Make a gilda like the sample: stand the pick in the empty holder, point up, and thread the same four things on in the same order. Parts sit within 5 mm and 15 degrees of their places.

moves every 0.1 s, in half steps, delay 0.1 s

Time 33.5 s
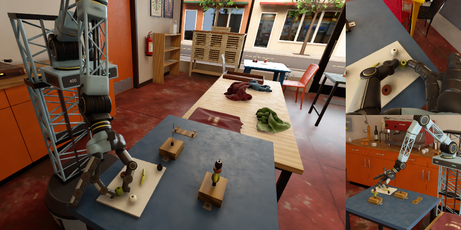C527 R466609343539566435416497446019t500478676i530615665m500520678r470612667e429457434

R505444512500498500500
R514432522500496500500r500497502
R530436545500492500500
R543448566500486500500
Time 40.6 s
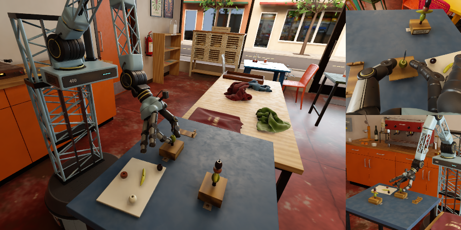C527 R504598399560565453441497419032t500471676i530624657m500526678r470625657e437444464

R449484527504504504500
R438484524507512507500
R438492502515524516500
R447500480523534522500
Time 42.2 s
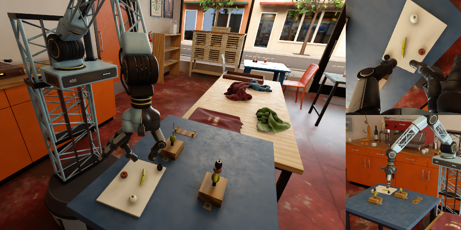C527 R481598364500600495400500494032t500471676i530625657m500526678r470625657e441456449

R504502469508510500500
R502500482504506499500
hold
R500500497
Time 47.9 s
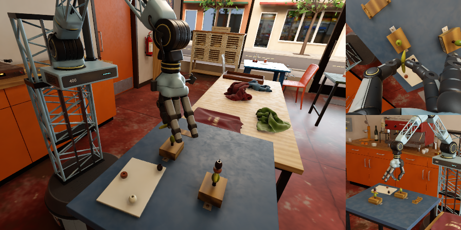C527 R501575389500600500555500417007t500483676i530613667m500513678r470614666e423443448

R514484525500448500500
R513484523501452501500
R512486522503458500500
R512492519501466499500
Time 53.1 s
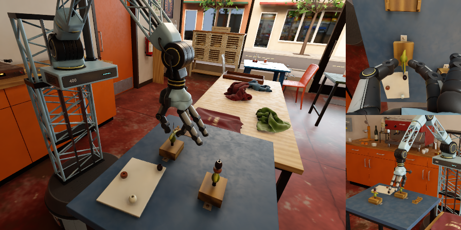C527 R506591397500600501589500455023t500475676i530620661m500522679r470617664e427449443

Rr500505496
Ri500501499r500505496
Ri500503497r500505496
Ri500504496
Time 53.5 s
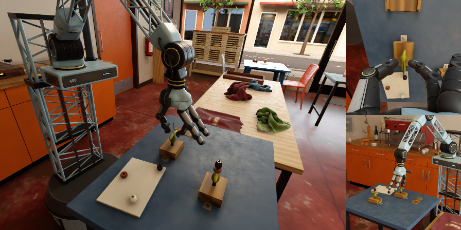C527 R506591397500600501589500455024t500475676i530622660m500522679r470622659e427449443

hold
R500498497i500504496
R494494484t500496499i500503497m500504499
R483490469500502500500m500505499
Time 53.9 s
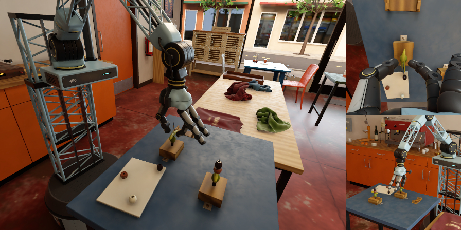C527 R505590396500600500589500455025t500475676i530622660m500523678r470625657e427449442

R473486452501508499500t500496500m500504500
R465486443504516496500t500498500
R461494451507530493500
R462504467510544491500i500503497
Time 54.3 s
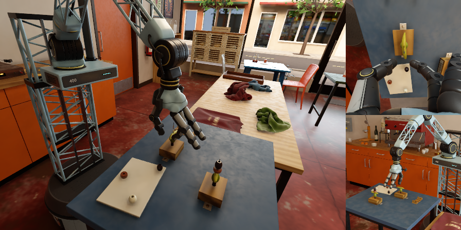C527 R499588387502600502585500447032t500471676i530621660m500527678r470625657e423448439

R466508477512550489500
R467508478513550488500
R464510478512550486500i500503497
R464510478511550485500e453490478
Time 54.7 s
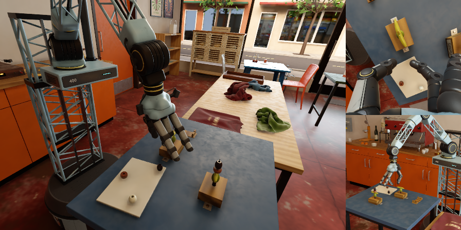C527 R492590382512599509560499420033t500471676i530620661m500527678r470625657e417447434

R463508480508550485500i500503497e451488482
R464508478507550483500i500503497
R466508480505550482500i500503497
R464510481504550483500i500503497
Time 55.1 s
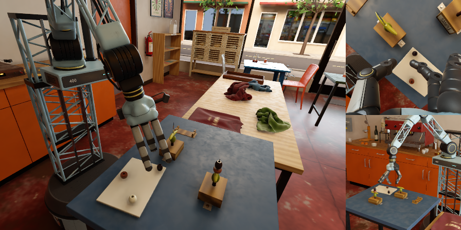C527 R484592377529596506522499402033t500471676i530617663m500527678r470625657e405444430

R464510481501552483500i500503497
R464510481501550483500
R465508483498550483500i500505496
R465510483498550483500i500506495
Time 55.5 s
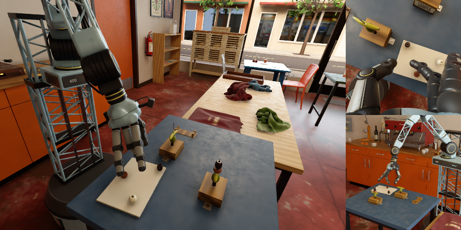C527 R477594372540591493484499401033t500471676i530616665m500527678r470625657e396441429

R467510484495550483500
R465510483494550484500i500505496
R465510483492550485500i500505496
R467510484489550485500i500505496
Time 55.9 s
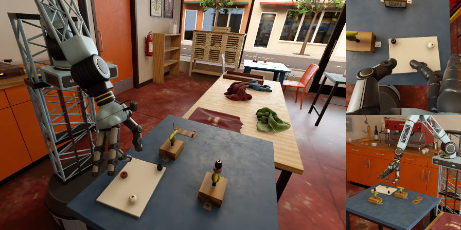C527 R470596369544586475453499412033t500471676i530620661m500527678r470625657e387441426

R470510487489546488500i500503497
R472508487491540490500
R481508491492532491500i500502498
R486506491493526493500
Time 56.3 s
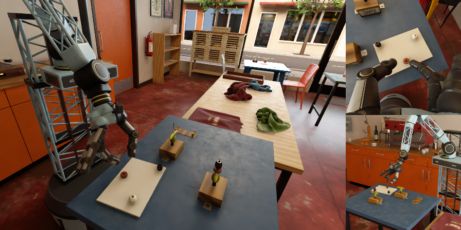C527 R464597366540580456427499432033t500471676i530624658m500527678r470625657e375445418

R490504495495518494500
R496502496497510497500
R499500499499504499500
hold
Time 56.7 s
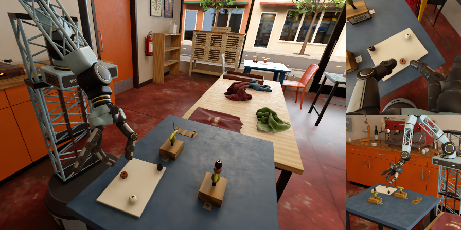C527 R462598364537578449419500441033t500471676i530625657m500527678r470625657e373448415

hold
R500500500500502500500
hold
R500500500500500500500
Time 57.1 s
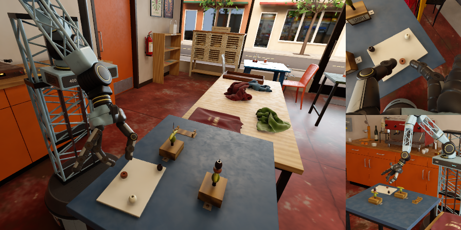C527 R462598364537577449419500442033t500471676i530625657m500527678r470625657e373448415

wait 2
R506510495
R513522488
R515534484
R512540489
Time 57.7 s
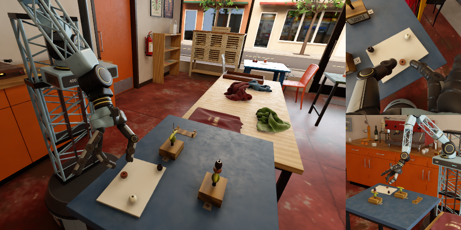C527 R464601362537577449419500441033t500471676i530625657m500527678r470625657e375453411

R506536497
R501526499
R500518500
R500516500
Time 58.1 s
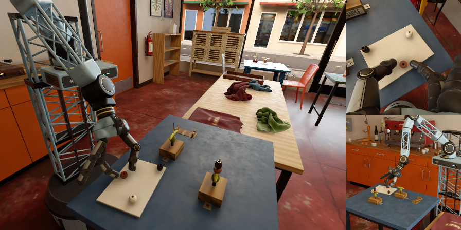C527 R465608361537577449419500441033t500471676i530625657m500527678r470625657e376458407

R499510499
hold
hold
hold
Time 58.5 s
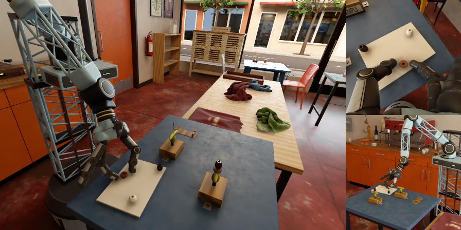C527 R465609361537577449419500441033t500471676i530625657m500527678r470625657e376460405

Rt500503500m500496500
R500500500t500505500m500494500
hold
Rt500505500m500494500
Rt500505500m500494500
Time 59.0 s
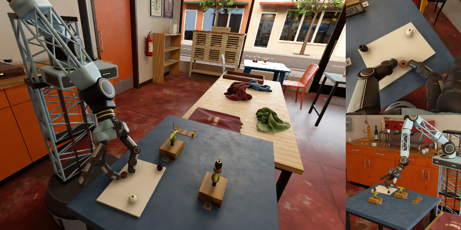C527 R465609361537577449419500441025t500474676i530625657m500522678r470625657e376459406

Rt500505500m500494500
Rt500505500m500494500
Rt500501500m500498499
Rt500503499i500498502m500494498r500498502
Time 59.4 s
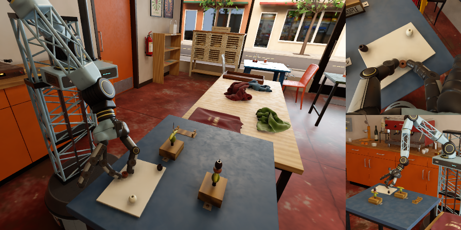C527 R465609361537577449419500441016t500478676i530625657m500517679r470625657e376459406

Ri500493506m500493497r500494505
Rt500505498r500493506
Ri500492506r500493506
Ri500492506r500492506
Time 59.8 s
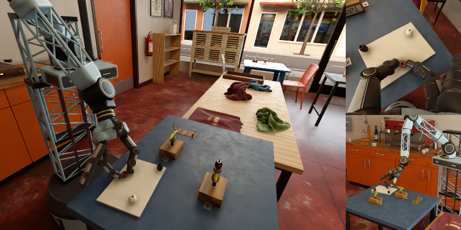C527 R465609361537577449419500441015t500478676i530620661m500516678r470620661e376459406

Ri500492506
Rt500504499i500492505r500497502
R500492500t500503499i500496502m500495498r500498501
R500476500r500498501
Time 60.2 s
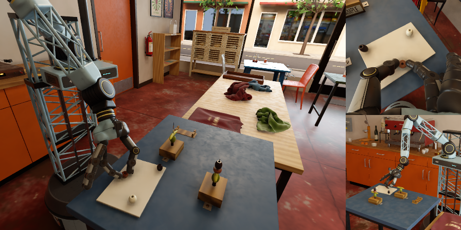C527 R465609361537577449419500441015t500478676i530611668m500516678r470613667e376459406

R504454504i500501499
R511436512500498500500
R526430525500494500500
R543436545500488500500e519448553
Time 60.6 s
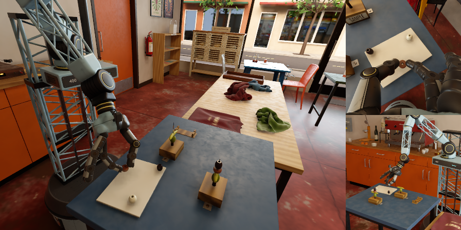C527 R467599363538577449419500441015t500478676i530609668m500516678r470610668e377448415

R558446558500486500500e526458549
R563452561500486500500e531462550
R566454564500484500500e533464551
R565452566500484500500e531466553
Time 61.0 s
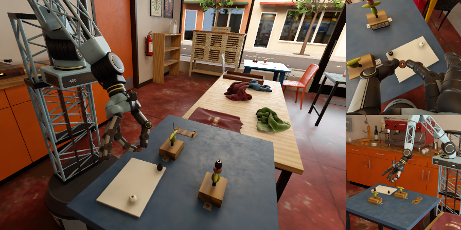C527 R477588373542577452425500434015t500478676i530609668m500516678r470610668e381442423

R563454564501484501500e533466554
R562454563501484501500
R561456558500486500500
R554460554500488500500
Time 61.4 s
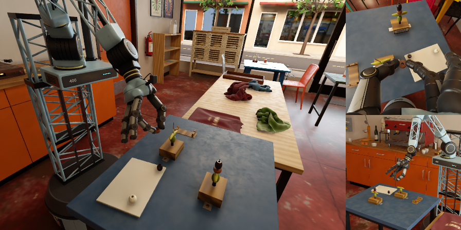C527 R493577389548577458434500425015t500478676i530609668m500516678r470610668e390433438

R546470545500490500500
R539482535501490499500
R527496518
R515504505500496500500
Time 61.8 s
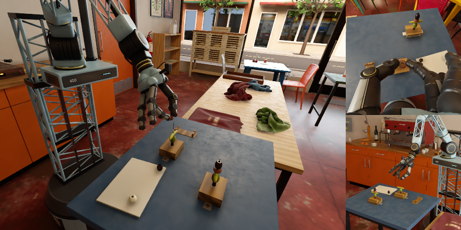C527 R503572397551577462440500420015t500478676i530609668m500516678r470610668e394431444

R507508502
hold
hold
R500500500
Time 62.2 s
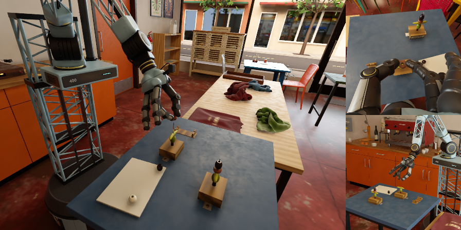C527 R504573398551577462441500420015t500478676i530609668m500516678r470610668e395432443

hold
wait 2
R500500500
R501504499
R502508496
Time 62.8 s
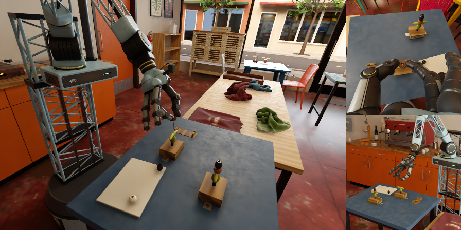C527 R504573398551577462441500420015t500478676i530609668m500516678r470610668e395432442

R502510496
R502510496
R501512499
R500512500
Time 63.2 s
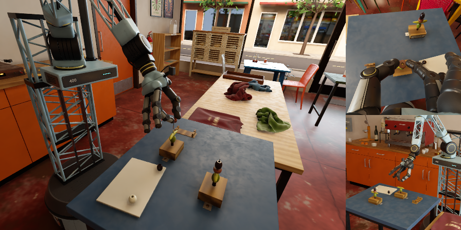C527 R505575397551577462441500419015t500478676i530609668m500516678r470610668e396433440

R500510500
R500510500
R500510500
R500508500
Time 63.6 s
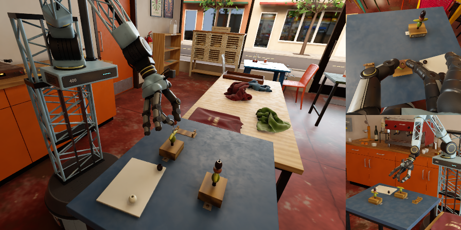C527 R505578397551577462441500419015t500478676i530609668m500516678r470610668e396436437

hold
hold
R500516500
R500530500
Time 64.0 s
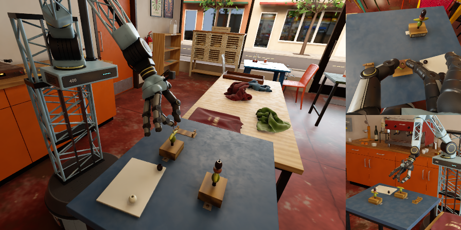C527 R505580397551577462441500420015t500478676i530609668m500516678r470610668e397437435

R499536499
R499532501
R500524503t500504499i500501500m500496499
R500518500
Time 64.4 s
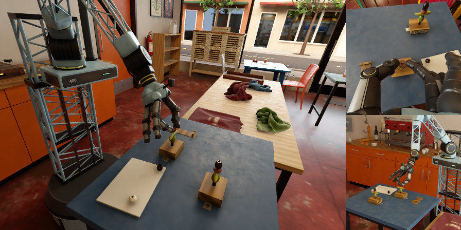C527 R505586397551577462441500419015t500478676i530609668m500516678r470610668e397441430

hold
hold
hold
hold
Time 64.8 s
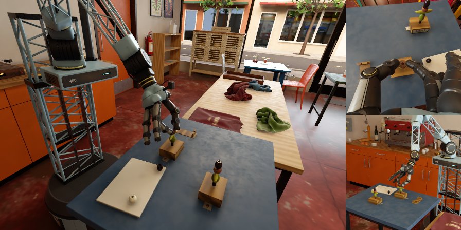C527 R505587397551577462441500420015t500478676i530610668m500517679r470610668e398443428

Rt500502499m500496499
Rt500501500m500499500
Rt500499500m500501500
hold
Rt500499500m500501500
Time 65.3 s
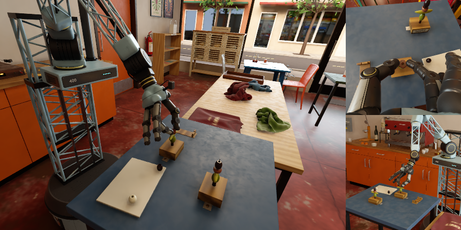C527 R505587397551577462441500420017t500478676i530610668m500518679r470610668e398443428

Rt500498500m500501500
Rt500497500i500503498m500504500r500503498
Rt500493500i500508494m500508499r500508494
Rt500495500i500511492r500511492
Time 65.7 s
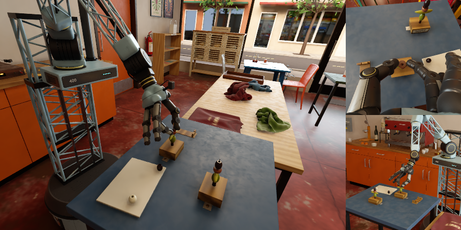C527 R505587397551577462441500420020t500476676i530611668m500519679r470611668e398443428

Rt500497500i500510492r500510492
Ri500507494m500502500r500507495
Rt500501500r500504497
Ri500505496
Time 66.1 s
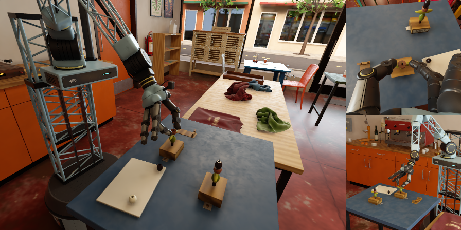C527 R505587397551577462441500420031t500472676i530621661m500526678r470622659e398443428

Ri500503497r500501499
Ri500504496
hold
hold
